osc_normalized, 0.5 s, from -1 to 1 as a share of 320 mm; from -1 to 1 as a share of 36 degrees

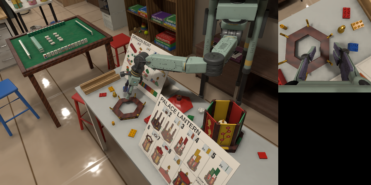R 643 -529 68, 20 -40 -89, -90 -44 0, 54. Base. Camera 1485 -39 891, -68 -33 -65, -35 93 -11

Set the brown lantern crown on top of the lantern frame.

[0.000, -0.002, -0.112, 0.000, 0.000, 0.000, 0.25, 0.000, 0.000, 0.000]
